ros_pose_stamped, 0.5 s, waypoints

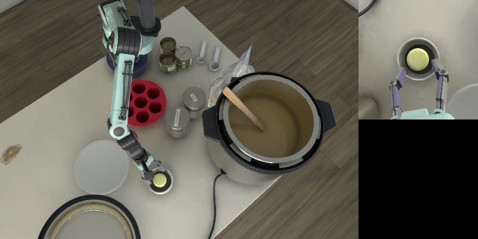R 471 182 78, 28 34 -90, 77 -64 0, 49. Camera 622 287 988, -36 -5 -93, -10 99 -1
pose: {position: {x: 0.4705, y: 0.1819, z: 0.0778}, orientation: {x: -0.882, y: -0.413, z: -0.207, w: 0.097}}
gripper: {position: 0.0493}

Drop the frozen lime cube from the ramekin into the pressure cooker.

pose: {position: {x: 0.4819, y: 0.1953, z: 0.0442}, orientation: {x: -0.882, y: -0.413, z: -0.207, w: 0.097}}
